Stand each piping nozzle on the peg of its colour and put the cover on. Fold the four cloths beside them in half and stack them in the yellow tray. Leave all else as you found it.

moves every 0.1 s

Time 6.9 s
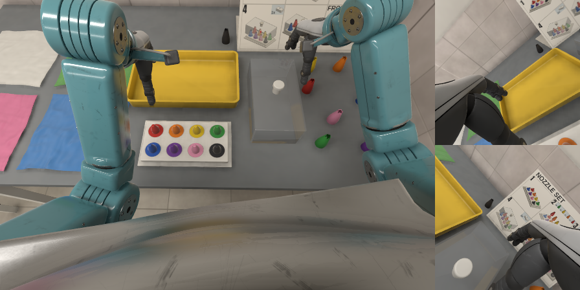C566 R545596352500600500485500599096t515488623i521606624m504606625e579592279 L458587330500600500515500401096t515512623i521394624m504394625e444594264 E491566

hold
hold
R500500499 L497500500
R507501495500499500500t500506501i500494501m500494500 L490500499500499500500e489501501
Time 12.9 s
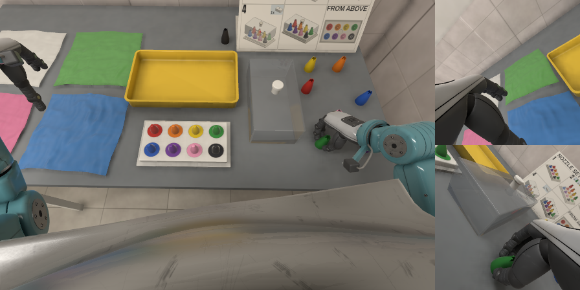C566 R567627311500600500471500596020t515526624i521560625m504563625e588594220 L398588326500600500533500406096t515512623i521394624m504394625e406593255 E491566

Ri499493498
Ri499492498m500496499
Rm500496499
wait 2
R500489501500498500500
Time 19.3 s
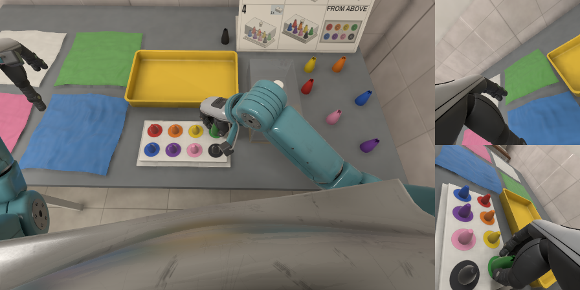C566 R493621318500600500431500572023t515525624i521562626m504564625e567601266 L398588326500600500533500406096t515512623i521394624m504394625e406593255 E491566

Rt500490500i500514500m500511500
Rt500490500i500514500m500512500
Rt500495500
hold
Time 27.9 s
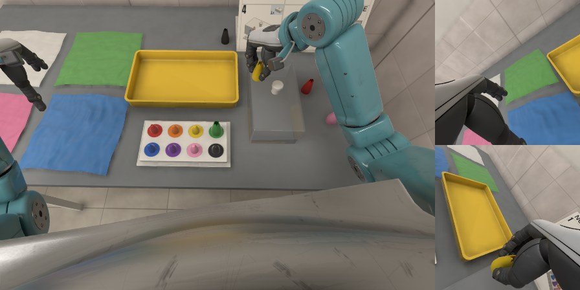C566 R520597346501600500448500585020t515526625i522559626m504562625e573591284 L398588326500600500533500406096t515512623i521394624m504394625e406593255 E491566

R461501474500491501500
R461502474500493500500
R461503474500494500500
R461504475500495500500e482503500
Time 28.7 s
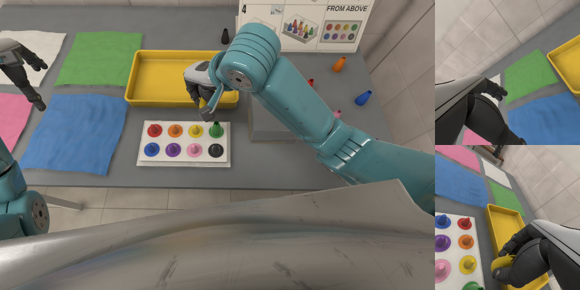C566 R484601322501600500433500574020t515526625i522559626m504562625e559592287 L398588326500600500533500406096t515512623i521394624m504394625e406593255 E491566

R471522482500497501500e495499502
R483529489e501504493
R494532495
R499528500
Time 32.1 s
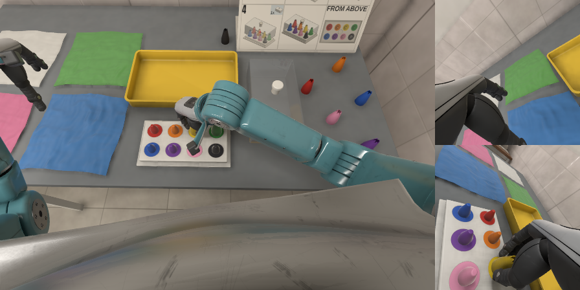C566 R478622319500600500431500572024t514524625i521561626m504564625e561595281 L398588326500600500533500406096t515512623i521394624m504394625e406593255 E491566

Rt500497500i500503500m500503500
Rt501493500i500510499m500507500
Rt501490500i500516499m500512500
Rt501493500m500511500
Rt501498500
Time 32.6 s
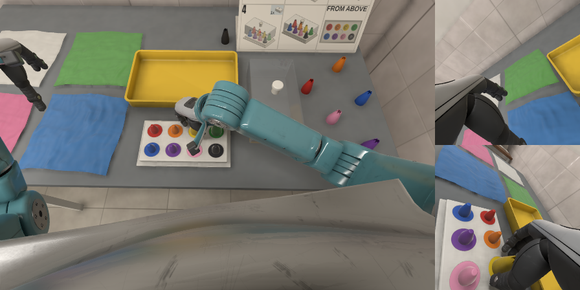C566 R478622319500600500431500572045t515515625i521575625m503575625e561596281 L398588326500600500533500406096t515512623i521394624m504394625e406593255 E491566

hold
Rm501501500
hold
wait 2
R500489500t500499500i500501500m500501500
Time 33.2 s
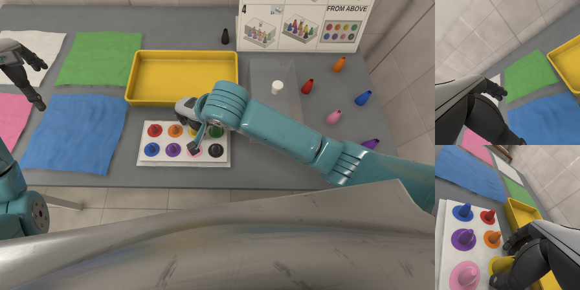C566 R478622319501600500431500572047t515516625i521578625m504578625e561595281 L398588326500600500533500406096t515512623i521394624m504394625e406593255 E491566

R500477500t500498500i500502500m500502500
R502465502
R507461506
R517467515500503500500
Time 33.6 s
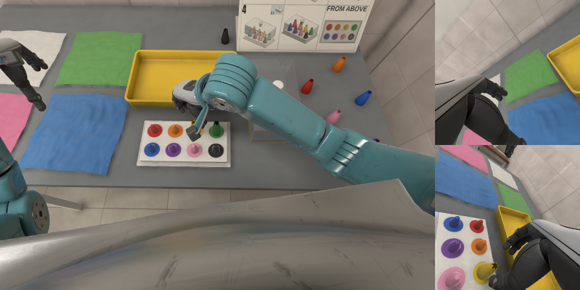C566 R479609320500600500431500572050t515514625i522580625m504580625e560593286 L398588326500600500533500406096t515512623i521394624m504394625e406593255 E491566

R528477523500507500500
R534483528500508500500
R536486529499508500500
R536489528500507500500
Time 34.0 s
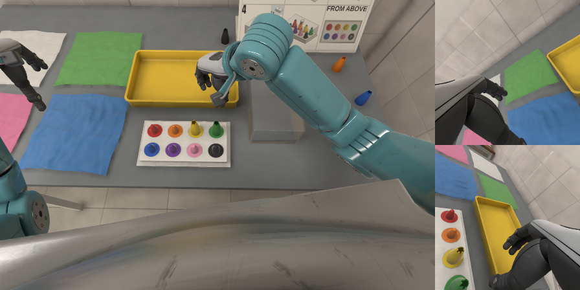C566 R494600332500600500440500580051t515514625i522580625m504580625e566589290 L398588326500600500533500406096t515512623i521394624m504394625e406593255 E491566

R538491527500507500500
R540494525500508500500
R541497523500509499500
R542499521500510499500
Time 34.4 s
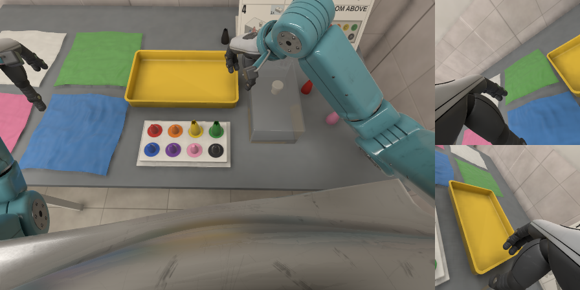C566 R511598343500600500450500587051t515514625i522580625m504580625e577586290 L398588326500600500533500406096t515512623i521394624m504394625e406593255 E491566

R543500521500509500500
R543501521500508500500
R543500521500508500500
R542500520500509500500
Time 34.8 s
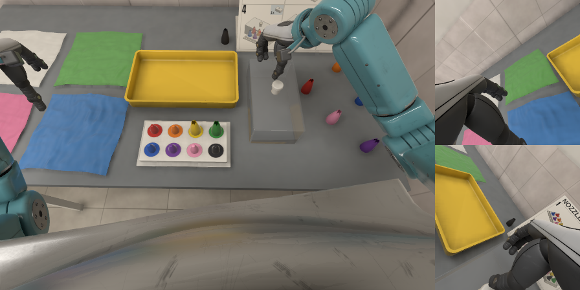C566 R528598351500600499460500592051t515514625i522580625m504580625e587583287 L398588326500600500533500406096t515512623i521394624m504394625e406593255 E491566

R542500520500509499500
R543500521500508499500
R543500521501508500500
R542501521501509500500
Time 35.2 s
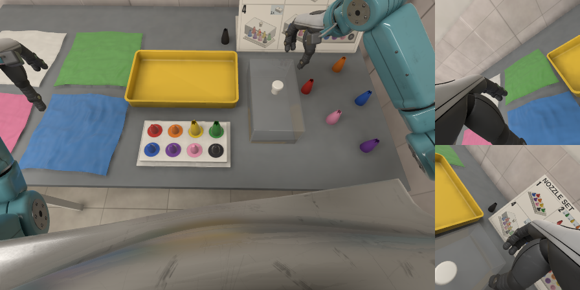C566 R546598359500600500472500596051t515514625i522580625m504580625e594580285 L398588326500600500533500406096t515512623i521394624m504394625e406593255 E491566

R543500520500509500500
R542500520500508500500
R543500521500508499500
R543503521500509499500
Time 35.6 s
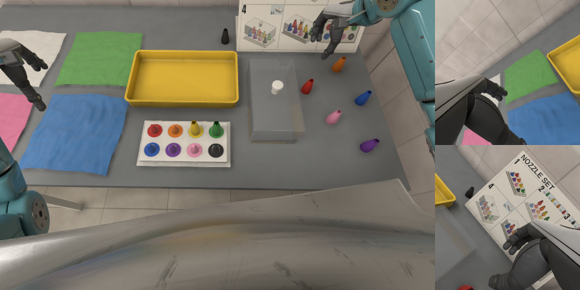C566 R567598370500600499486501599051t515514625i522580625m504580625e599576285 L398588326500600500533500406096t515512623i521394624m504394625e406593255 E491566

R542506520501510500500
R541511519501510500500
R540515519500510499500
R540518518500510499500
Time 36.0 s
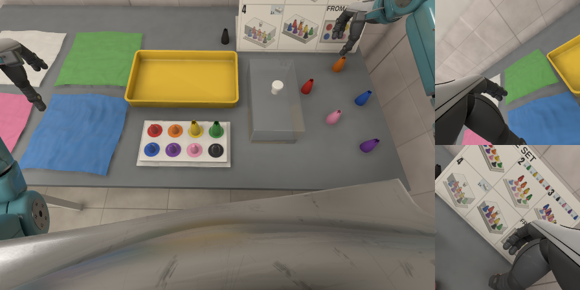C566 R582602377500600499498501600051t515514625i522580625m504580625e600574286 L398588326500600500533500406096t515512623i521394624m504394625e406593255 E491566

R537521517501510500500
R529529513501508500500
R519537509500505499500
R509539505500502499500
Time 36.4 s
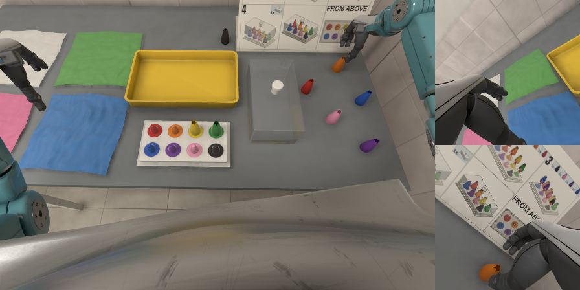C566 R595617383500600499510501599051t515514625i522580625m504580625e598574287 L398588326500600500533500406096t515512623i521394624m504394625e406593255 E491566

R502536501
R500528500
R500520500
R499510500
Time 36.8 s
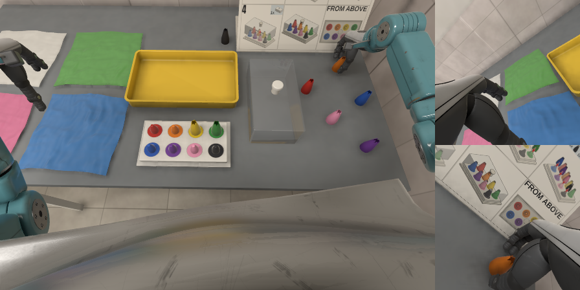C566 R596627383500600499510501599051t515514625i522580625m504580625e595577287 L398588326500600500533500406096t515512623i521394624m504394625e406593255 E491566

hold
hold
hold
Rt500506500i500495500m500495500
hold
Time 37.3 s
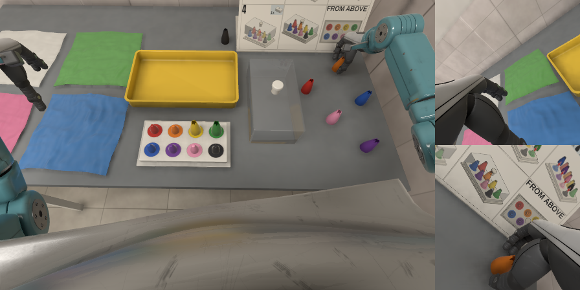C566 R595627383500600500510500599049t515515625i522579625m504579625e595577287 L398588326500600500533500406096t515512623i521394624m504394625e406593255 E491566

Ri500495500m500495500
Rt500505500i500495500m500495500
Rt500505500i500495500m500495500
Rt500505500i500495500m500495500
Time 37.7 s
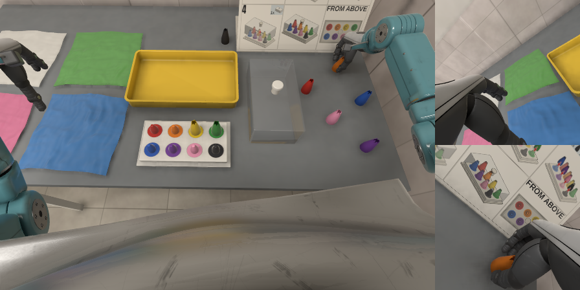C566 R595627383500600500510500599034t515522625i521571625m504571625e595577287 L398588326500600500533500406096t515512623i521394624m504394625e406593255 E491566

Rt500505500i500495500m500495500
Rt500505500i500495500m500495500
Rt500505500i500495500m500495500
Rt500506500i500495500m500495500
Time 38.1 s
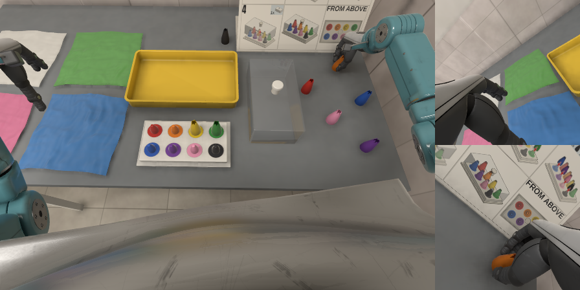C566 R595627383500600500510500599024t516527625i521565625m504566626e595577287 L398588326500600500533500406096t515512623i521394624m504394625e406593255 E491566

Rt499501500i500495500m499500500
Rt499500499i500495500
Rt500506498i499498499m500498499
Rt501512497i499497498m500496498
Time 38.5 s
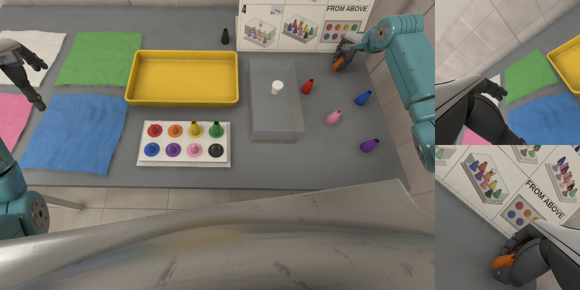C566 R595627383500600500510500599022t515527625i521563626m504566625e595577287 L398588326500600500533500406096t515512623i521394624m504394625e406593255 E491566

Rt501510498i499498499m500497499
Rt501508498i500497499
Ri500496499m501496499
Rt500508498i500495498
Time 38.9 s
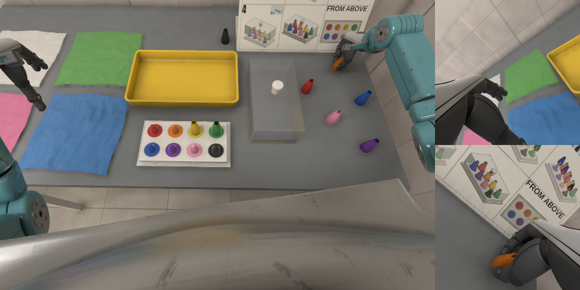C566 R595627383500600500510500599021t516529624i521564625m504566625e595577287 L398588326500600500533500406096t515512623i521394624m504394625e406593255 E491566

hold
Ri500495499
hold
R500494500
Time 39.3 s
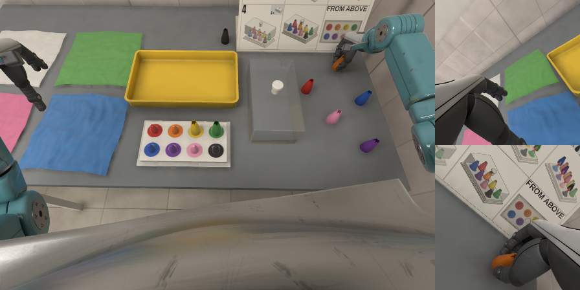C566 R595627383500600500510500599021t516529624i521564625m504566625e595577287 L398588326500600500533500406096t515512623i521394624m504394625e406593255 E491566

R500484500
R500471500
R499461500
R492458497500498500500
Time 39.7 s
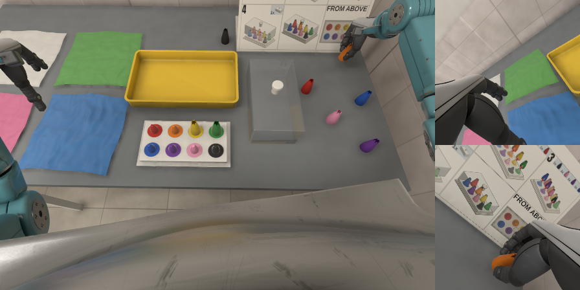C566 R595614383500600500510500600021t516529624i522563625m504566625e597575287 L398588326500600500533500406096t515512623i521394624m504394625e406593255 E491566

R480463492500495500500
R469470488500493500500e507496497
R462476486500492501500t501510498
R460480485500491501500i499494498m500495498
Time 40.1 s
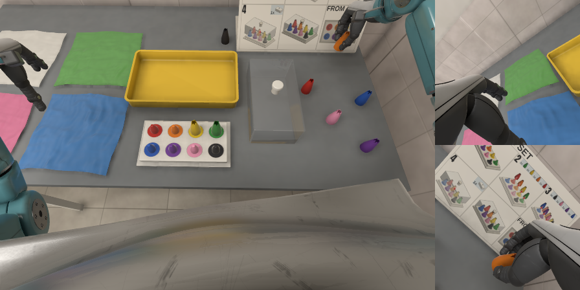C566 R581601378500600501500499600021t516529624i522564625m504566625e600573286 L398588326500600500533500406096t515512623i521394624m504394625e406593255 E491566

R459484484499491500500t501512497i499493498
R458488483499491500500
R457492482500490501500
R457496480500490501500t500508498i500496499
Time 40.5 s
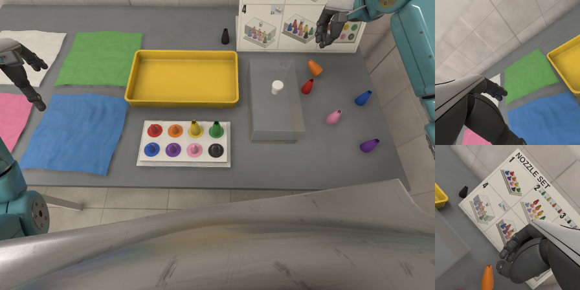C566 R563597370500600500485500599005t517539622i521557624m504562624e598575286 L398588326500600500533500406096t515512623i521394624m504394625e406593255 E491566

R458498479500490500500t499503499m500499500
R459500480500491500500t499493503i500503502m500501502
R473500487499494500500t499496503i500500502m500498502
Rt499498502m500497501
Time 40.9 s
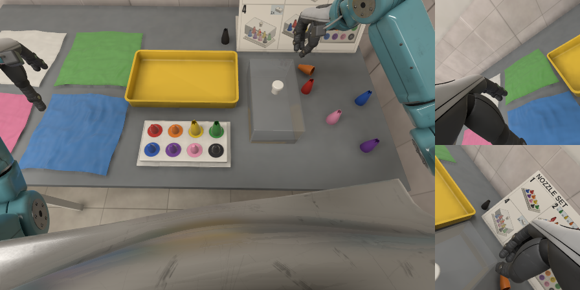C566 R550596363501600500475500597009t515536624i521559626m504561625e595578286 L398588326500600500533500406096t515512623i521394624m504394625e406593256 E491566

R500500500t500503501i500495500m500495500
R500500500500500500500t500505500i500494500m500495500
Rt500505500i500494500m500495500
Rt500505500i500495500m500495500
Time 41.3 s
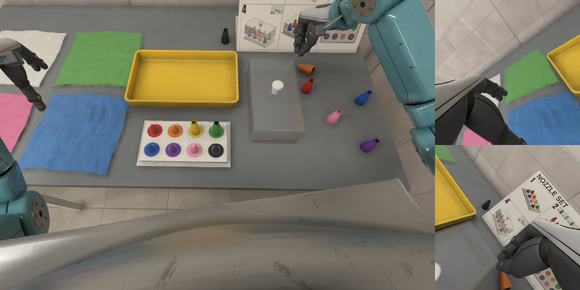C566 R550596363501600500475500597000t515540625i521553626m504556626e595578286 L398588326500600500533500406096t515512623i521394624m504394625e406593255 E491566

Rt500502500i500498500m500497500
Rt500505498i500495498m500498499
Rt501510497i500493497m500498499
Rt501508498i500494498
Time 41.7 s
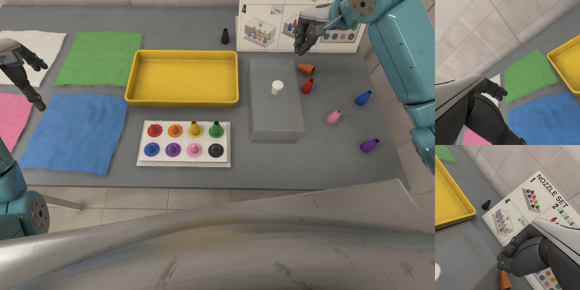C566 R550596363501600500475500597000t515543624i522551626m504552625e595578286 L398588326500600500533500406096t515512623i521394624m504394625e406593255 E491566

R501500500t501504499i500497499m499500500
R505502499500501500500t500496500i500504500m500507501
R511505498500502500500t500482501i501519502m500518502
R517508496500503500500t501476500i500522500m500523500
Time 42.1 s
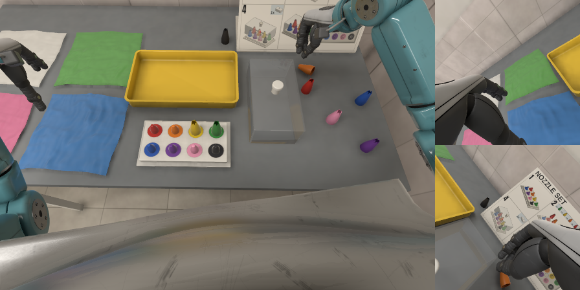C566 R553598362500600500477500597013t515534625i522562627m504563626e596578285 L398588326500600500533500406096t515512623i521394624m504394625e406593255 E491566

R521510495500504500500t500476500i499522499m500516499
R522512495500504500500i499513498m500512499
R521513496500504500500
R519516496500504500500
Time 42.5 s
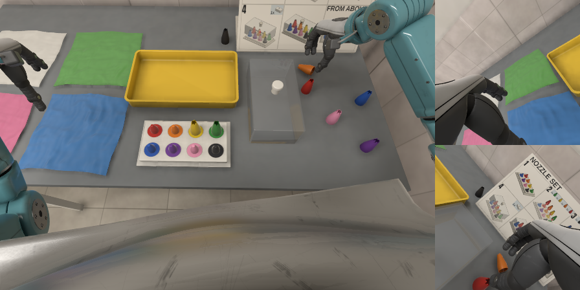C566 R562603361500600500483500599048t515515625i521579625m504578625e601578279 L398588326500600500533500406096t515512623i521394624m504394625e406593255 E491566

R516519497500504500500
R511522498
R507524499
R503525499
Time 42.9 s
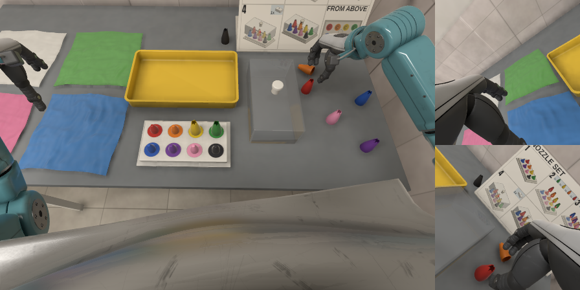C566 R566613360500600500486500599050t515514625i521579625m504579625e603580273 L398588326500600500533500406096t515512623i521394624m504394625e406593255 E491566

R500525499
R500525500
R500525500
R500523500
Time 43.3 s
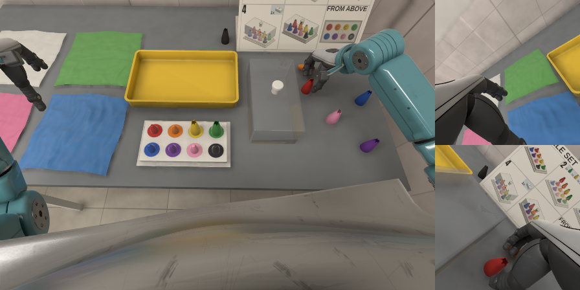C566 R566622360500600500485500599050t515514625i521579625m504579625e601583271 L398588326500600500533500406096t515512623i521394624m504394625e406593255 E491566

R500520500
R500514500
R500510500
R500505500
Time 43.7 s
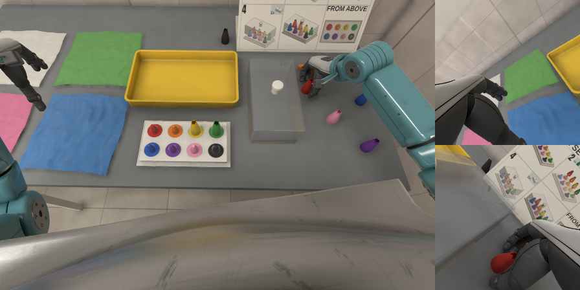C566 R566629360500600500485500599050t515514625i521579625m504579625e600585270 L398588326500600500533500406096t515512623i521394624m504394625e406593255 E491566

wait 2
Rt500504500i500497500m500497500
Rt500506500i500495500m500495500
Rt500506500
Rt500505500i500495500m500495500
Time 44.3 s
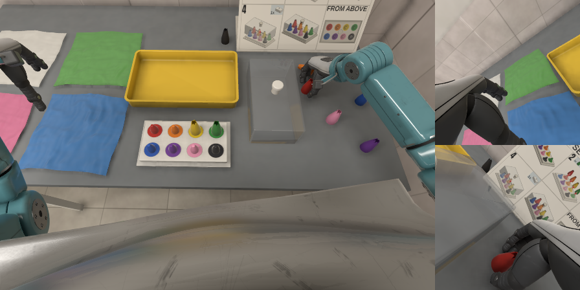C566 R566629360500600500485500599042t515518625i521576625m504575625e600585270 L398588326500600500533500406096t515512623i521394624m504394625e406593255 E491566

Rt500505500i500495500m500495500
Rt500505500i500495500m500495500
Rt500505500i500495500m500495500
Rt500505500i500495500m500495500
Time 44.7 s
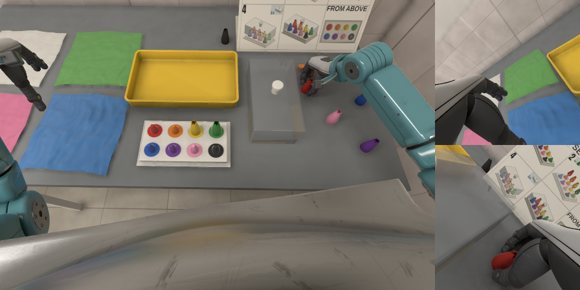C566 R566629360500600500485500599031t515524625i521570625m504570625e600585270 L398588326500600500533500406096t515512623i521394624m504394625e406593255 E491566

Rt500505500i500495500m500495500
Rt500506500i500495500m500495500
Rt500500499i499500500m500495500
Rm500498500
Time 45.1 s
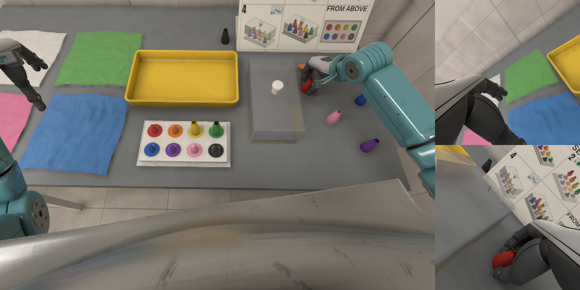C566 R566629360500600500485500599024t515527625i521567626m504564626e600585270 L398588326500600500533500406096t515512623i521394624m504394625e406593255 E491566

R500501500t501507498i500495499
Rt501512498i500492498m500499499
Rt501511498i500494498
Ri500494499
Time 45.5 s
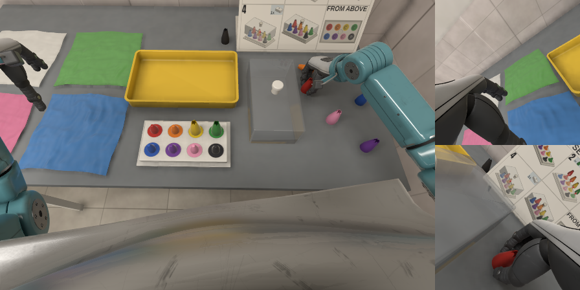C566 R566629360500600500485500599022t515528625i521566626m504564625e600585270 L398588326500600500533500406096t515512623i521394624m504394625e406593255 E491566

hold
hold
Ri499493498
Rm501498499
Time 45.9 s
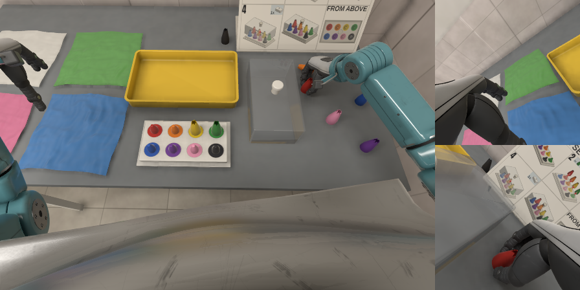C566 R566629360500600500485500599022t515528624i522566626m504564625e600585270 L398588326500600500533500406096t515512623i521394624m504394625e406593255 E491566

hold
hold
hold
R500489500t501510498m500497499
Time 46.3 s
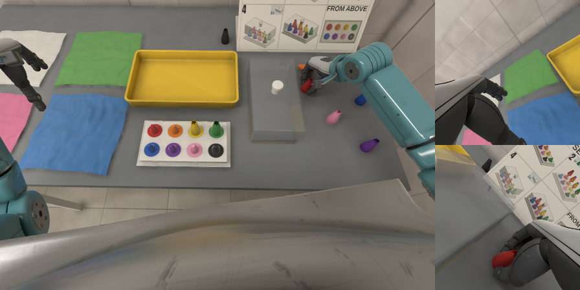C566 R566629360500600500485500599022t515528624i521566626m505564625e600585270 L398588326500600500533500406096t515512623i521394624m504394625e406593255 E491566

R500476500
R500463500
R499455500i500492498
R497452500
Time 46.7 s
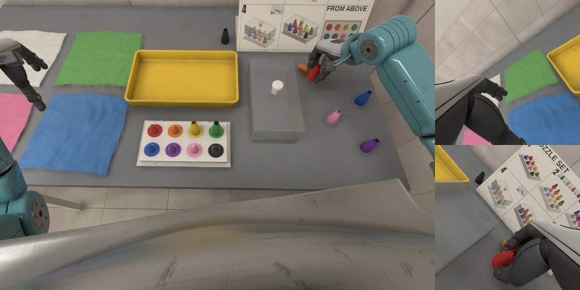C566 R566612360500600500486500599022t515528625i521566626m504564625e602581272 L398588326500600500533500406096t515512623i521394624m504394625e406593255 E491566

R493453498t501511497
R481462493500496500500
R468473489500493500500
R459486486499491500500
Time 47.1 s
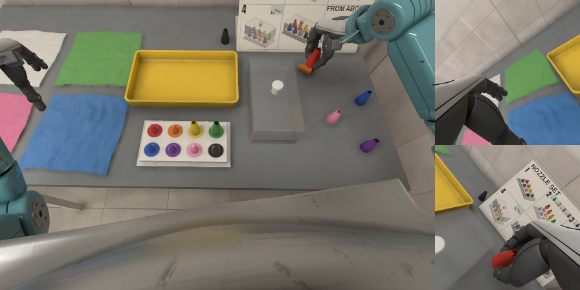C566 R556598356500600501479500598022t515528624i521566626m504564625e602578278 L398588326500600500533500406096t515512623i521394624m504394625e406593255 E491566

R455494485499491501500
R454499484500490501500
R454499484500490500500
R454499485500491500500
